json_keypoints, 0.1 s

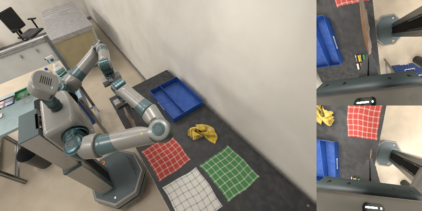R 392 -108 320, 0 0 -100, -100 -1 0, 2. L 390 130 319, 0 0 -100, -100 0 0, 2. Base. Camera 322 -797 1150, 23 60 -77, 85 -50 -13
{"right": {"points": [392.0, -108.2, 439.6, 402.7, -107.7, 319.6, 380.9, -107.8, 319.6]}, "left": {"points": [391.0, 130.0, 438.6, 379.6, 129.6, 318.6, 401.4, 129.6, 318.6]}, "base": [0.0, 0.0, 0.000]}

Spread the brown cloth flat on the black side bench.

{"right": {"points": [446.2, -109.2, 443.7, 456.4, -108.8, 323.7, 436.4, -108.9, 323.7]}, "left": {"points": [444.8, 129.9, 443.7, 434.8, 129.6, 323.7, 454.8, 129.6, 323.7]}}
